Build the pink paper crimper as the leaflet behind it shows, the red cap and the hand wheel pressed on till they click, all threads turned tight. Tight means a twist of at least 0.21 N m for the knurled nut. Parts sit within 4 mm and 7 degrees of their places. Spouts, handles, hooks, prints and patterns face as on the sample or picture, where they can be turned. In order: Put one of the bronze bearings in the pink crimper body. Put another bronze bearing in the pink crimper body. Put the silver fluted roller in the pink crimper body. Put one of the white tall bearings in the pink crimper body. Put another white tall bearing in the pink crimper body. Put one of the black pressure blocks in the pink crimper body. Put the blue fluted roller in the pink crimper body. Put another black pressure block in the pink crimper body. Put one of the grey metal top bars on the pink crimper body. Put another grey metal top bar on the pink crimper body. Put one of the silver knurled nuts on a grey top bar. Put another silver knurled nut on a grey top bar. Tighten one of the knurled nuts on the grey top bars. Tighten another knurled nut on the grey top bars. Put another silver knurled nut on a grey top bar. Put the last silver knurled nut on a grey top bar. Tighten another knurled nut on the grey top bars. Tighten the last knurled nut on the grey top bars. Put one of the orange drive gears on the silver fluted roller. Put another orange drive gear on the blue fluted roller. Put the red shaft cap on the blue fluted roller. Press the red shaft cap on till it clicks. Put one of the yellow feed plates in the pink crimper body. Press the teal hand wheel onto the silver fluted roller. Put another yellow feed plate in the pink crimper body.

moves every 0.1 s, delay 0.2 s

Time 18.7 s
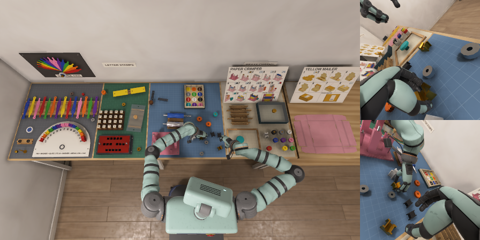C568 R572818335500600500454500589038t513514604i520564605m505564605e648766280 L539852355500600500400500498022t513479604i520445605m505445606e458796314

Lt501489497i499504498m500504497
R499500499 Lt501481494i499507497m500507496
R499506499 Lt501480493i499509497m499509496
R499514499
R499526499 Lt502481494m499510496
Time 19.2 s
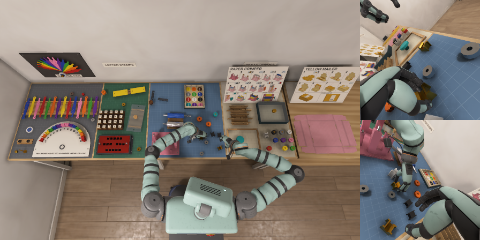C568 R572818335500600500454500589038t513514604i520564605m505564605e648766280 L539852355500600500400500498019t513478604i520446605m506446605e458796314

R499536499 L499496498i498510497
R499540499 L499490499
R499541498 L499482499
R499538498 L499471498500499500500
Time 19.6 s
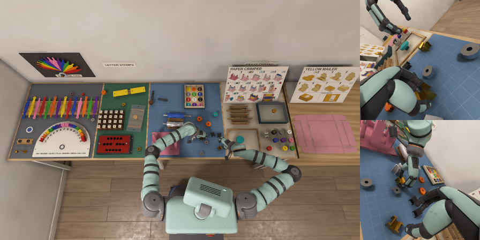C568 R572830335500600500454500589038t513514604i520564605m505564605e648773280 L539852355500600500400500498018t513477604i520446605m505447605e458796314

R499532499 L498461499500497500500
R499524499 L495455499500494500500
R499515499 L490453498500490500500
R499506499 L475461496500488500500
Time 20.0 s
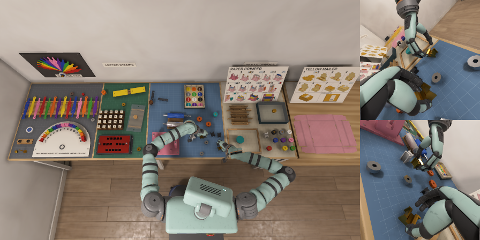C568 R572847335500600500454500589038t513514604i520564605m505564605e646784280 L539840355500600500400500496018t513477604i520446605m505447605e455789316

L459471494500487499500e458477492
R499498499 L451477494500486499500
L449480494499487500500
L449482494499488500500
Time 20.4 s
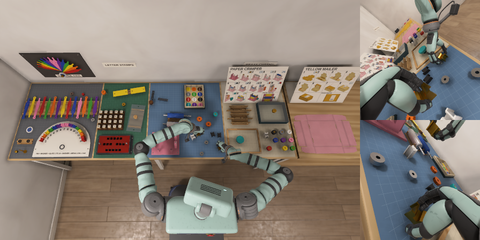C568 R572852335500600500454500589038t513514604i520564605m505564605e646787280 L528823354501600501402501478018t513477604i520446605m505447605e441777315

L450482494499487500500
L449483494499487501500
L448485494499487501500
L448487494499487500500
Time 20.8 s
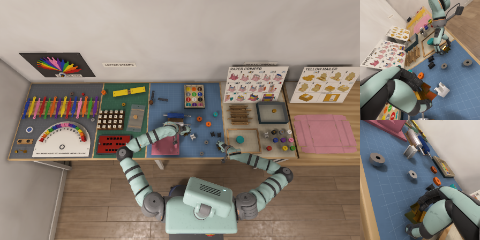C568 R572852335500600500454500589038t513514604i520564605m505564605e646787280 L506815352501600501409501459018t513477604i520446605m505447605e421770306

L448489494499487500500
L447491494500487501500
L447492494500487501500
L451492494499488500500
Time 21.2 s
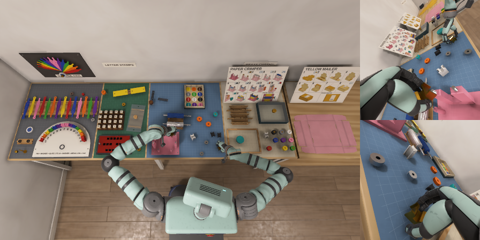C568 R572852335500600500454500589038t513514604i520564605m505564605e646787280 L484810350501600500419501441018t513477604i520446605m505447605e406763291

L456492495499489500500
R500499499 L467494496500492501500
L479495497500495501500
L491497498
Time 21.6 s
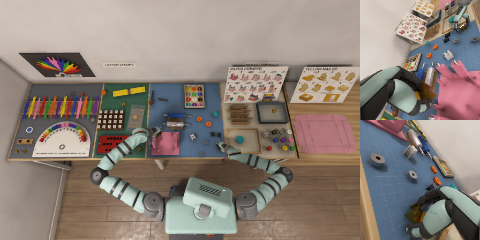C568 R572852335500600500454500589038t513514604i520564605m505564605e646787280 L464807348501600500430501429018t513477604i520446605m505447605e397758276

L498498499
hold
hold
hold
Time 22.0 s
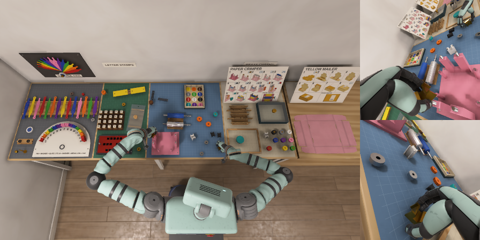C568 R572852335500600500454500589038t513514604i520564605m505564605e646788280 L456806347500600500435500424018t513477604i520446605m505447605e395756272

hold
R501499499 L501498500
L502498500t501481494m500509497
hold
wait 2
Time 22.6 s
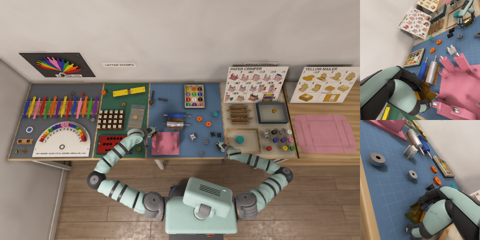C568 R572852335500600500454500589038t513514604i520564605m505564605e646787280 L456806347500600500435500424018t513477604i520446605m505447605e396756272

Rt500505500i500495500m500495500
R501499499
Rt500505500i500495500m500495500
R500499499t500504500i500495500m500495500
Rt500504500i500495500m500495500
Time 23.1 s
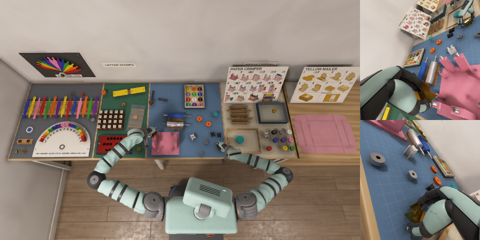C568 R572852335500600500454500589031t513517604i520561605m505561605e646787280 L456806347500600500435500424018t513477604i520446605m505447605e396756272

Ri500495500m500495500
Rt500504500i500494500m500494500
Rt500499500i500498500m500494500
Rt500504499i500497499m500498499
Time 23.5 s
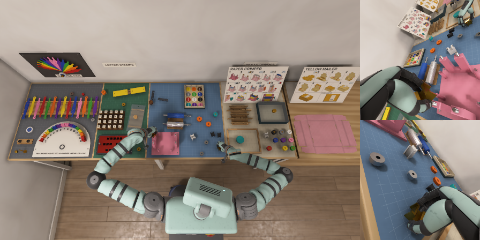C568 R572852335500600500454500589022t513521604i520556606m505556606e646787280 L456806347500600500435500424018t513477604i520446605m505447605e396756272

Rt501513497i499495498m500496497
R501498499t502521494i499492497m500493496 L500499499
R501491499t502521493i498491497m500492496 L500500498500505500500
R500481499i498489496m499490496 L500502498500511500500
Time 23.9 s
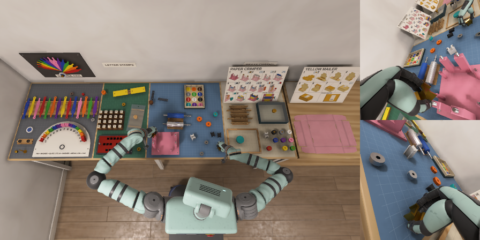C568 R572852335500600500454500589020t513521604i520553605m505554605e646788280 L456806347500600500435500424018t513477604i520446605m505447605e396756272

R499469499500499500500i498489497 L500504499500515499500
R499460499500497500500 L500505498500517499500
R496454500500491500500 L500505498500517500500
R490454500500485500500 L500504498500517500500e503506509
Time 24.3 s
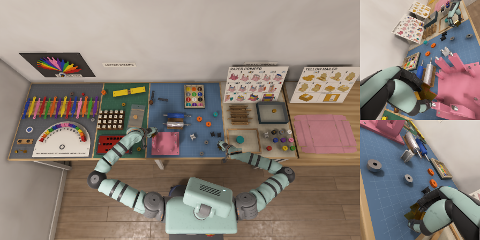C568 R572845335500600500454500589018t513523604i520554605m505554605e647783280 L456808347501600500424500434018t513477604i520446605m505447605e396758273

R474465502500483500500 L500505498500517500500
R458478505500482500500 L500505499500517500500
R449484506499482500500e469504539 L499505499500517500500
R447486506499482500500e465501539 L499505499500517500500
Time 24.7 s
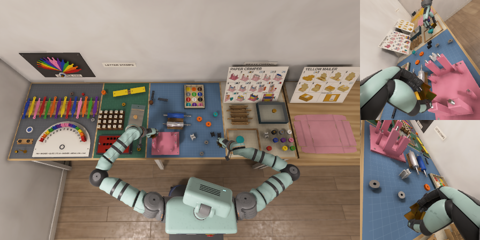C568 R566827336500600500437500578018t513523604i519554606m505554605e646772284 L456811346501600499410500457018t513477604i520446605m505447605e397761277

R446486505500482501500 L500504498500517500500
R447487504500482501500 L500505498500516500500
R447487505500482501500 L501508498500515500500
R448487506501482501500 L501511498500513500500
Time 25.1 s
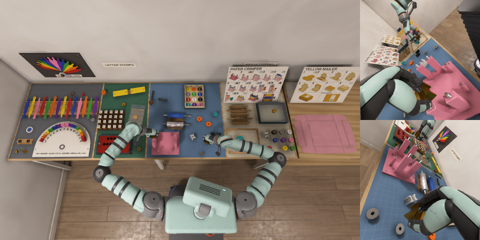C568 R543821339500600499418501558018t513523604i519554606m505554605e631773301 L456814347501600499402501482018t513477604i520446605m505447605e399765281

R448487506501482501500 L500512498500508501500
R447487505500482501500 L501512498
R447488505500482501500 L501507499
R450490505500483501500 L501501499500500500500
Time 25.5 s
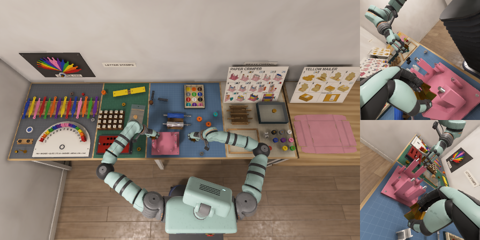C568 R519816342500600499405501532018t513523604i519554606m505554605e611774313 L456819346501600498400501501018t513477604i520446605m505447605e401769285

R458501504501485501500
R468513503501488501500
R484518502500494501500t501520494i499489496m500491497
R497517501
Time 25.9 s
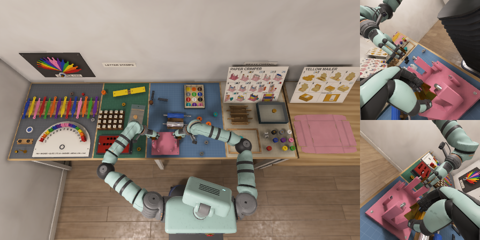C568 R497814345501600498400501506018t513523604i519554606m505554605e587775319 L456821346500600498400500501018t513477604i520446605m505447605e401771285

R502510500
hold
R501498499501500500500
R501498499
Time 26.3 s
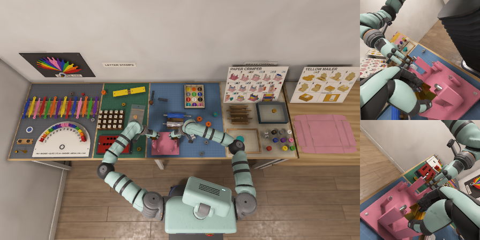C568 R492821346500600498400500501018t512523604i520553605m505554605e582780318 L456821346500600498400500501018t513477604i520446605m505447605e401771285

hold
hold
R502498499
R503498499
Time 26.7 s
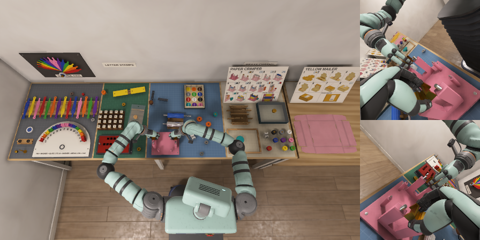C568 R492821346500600499400500500018t512523604i520553605m505554605e582780318 L456821346500600498400500501018t513477604i520446605m505447605e401771285

hold
hold
hold
R500499498 L500498498i499509498m499510496
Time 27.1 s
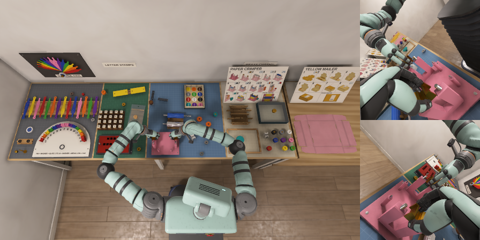C568 R493821346500600499400500501018t512523604i520553605m505554605e582780318 L456821346500600498400500501018t513477604i520446605m505447605e401771285

R499501497501501500500 L498498496501499500500
R500503497 L498499496
R500503498 L499502497
R501503499 L500503498
R501503499 L501503499
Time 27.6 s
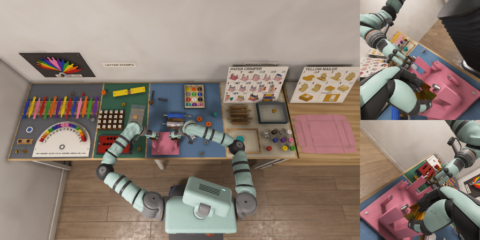C568 R492822345500600499400500502018t512523604i520553605m505554605e582781318 L455822346500600499400500500018t513477604i520446606m505447605e400770284

R501502498 L501503499
R501500498
hold
hold
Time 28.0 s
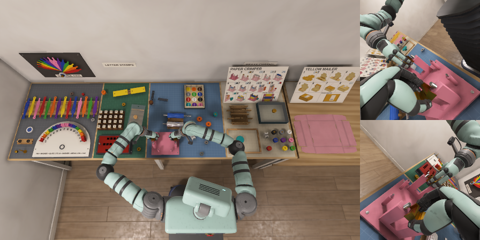C568 R492824345500600499400500501018t512523604i520553605m505554605e582782318 L455824345500600499400500501018t513477604i520446606m504447605e400771284

hold
hold
Rt503520493
R500498499
hold
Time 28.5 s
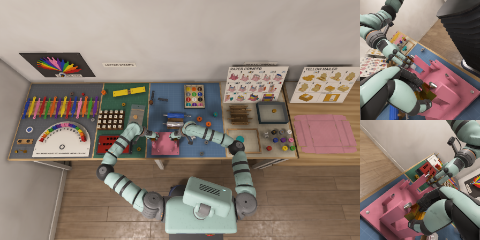C568 R492824345500600499400500501018t512523604i520553605m505554605e582782318 L455824345501600499400501501018t513477604i520446606m504447605e400772283

hold
R501506498 L501506499
R501514498 L501515499
R501520499 L501521499
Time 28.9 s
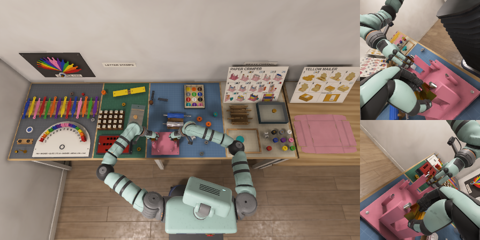C568 R492824345500600499400500501018t513523604i520553605m505554605e582782318 L455824345501600499400501501018t513477604i520446606m504446605e400772283

R501524499 L500524499
R501526498 L501525498e503513502
R501525498 L501524498e504511504
R501518499 L500518499
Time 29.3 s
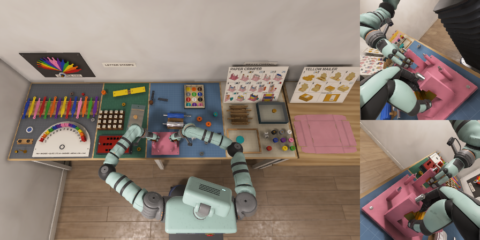C568 R492835345500600499400500501018t513523604i520553605m505554605e581787317 L455835345501600499400501501018t512477604i520446606m504446606e401776284

R501511498 L501511499
R501504498 L501504498
hold
hold
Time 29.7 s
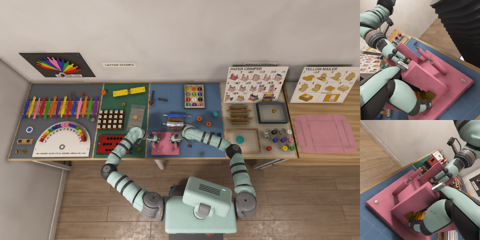C568 R492843345500600499400500501018t513523604i520553605m505554605e580793315 L455843345500600499400500501018t512477604i520446606m504446606e402780285

Rt502516496i499492498m500493497 Lt501486496i499508497m500508496
Rt501505499i500497499m500497499 L500498499t500495499i500503499m500503499
R501498499t500499500i500501500m500501500 L500497499t500501500i500499500m500499500
R501497499t500499500i500501500 L500496499t500501500i500498500m500499500
R501495499t500499500i500502500m500502500 L501495499t500501500i500498500m500498500
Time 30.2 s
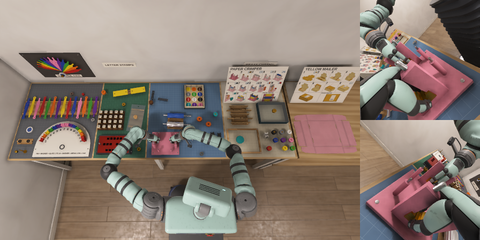C568 R492843345500600499400500501019t513522605i520553605m506554605e580793315 L455843345500600499400500501019t512478604i520446605m505446605e402780285

R501493499t500498500i500502500m500502500 L501493499t500502500i500498500m500498500
R500488499t500495500i500506500m500506500 L500488499t500505500i500494500m500494500
R500481499t500496500 L500481499
R500471499t500498500 L500471499t501502500
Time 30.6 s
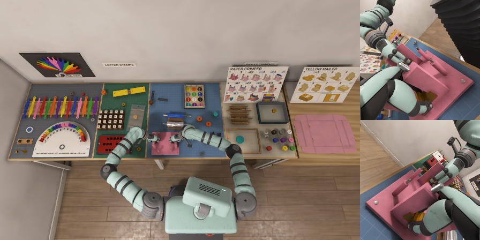C568 R492842345500600499400500501023t512520605i520556605m506556606e580792315 L455841345500600499400500501023t512480604i520443606m505444606e402780285

R501462499500501501500 L501462500m501499499
R503454499 L502454500
R505452498500502500500t500499500i500502500m500502500 L504452501500498500500t500502501i500498500m501497500
R516465500500508500500t500498500i500504500m500503500 L510462507500491501500t500508500i500492500m500492500
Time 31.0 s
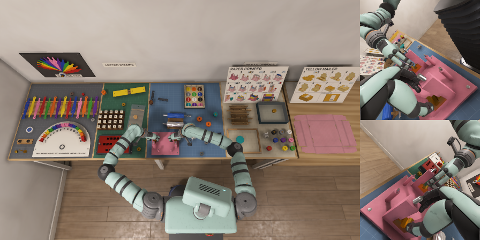C568 R491830345500600500400500502032t512517605i520561606m506561606e581786317 L454830346500600499400500500032t513483604i520438606m505439606e400774284

R528480501499515500500 L516476513500485502500t500509500i500491500m500491500
R535491502499518500500 L520487516499482502500
R536496502500518500500 L521493517499481502500e510494514
R535497502500518500500 L520498516500482502500
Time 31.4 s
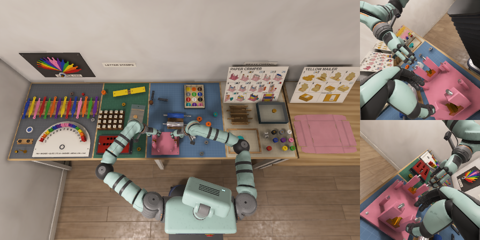C568 R498815346500600499401500515036t512515605i520564606m506564606e590776318 L458814349499600499401499488044t513489605i520432606m505432605e401767285

R535497501500518500500 L519501515500482502500
R535498501500518499500 L519505514499481502500
R535497502499519499500 L519507515499481502500
R535497502499519500500 L519508516499482502500
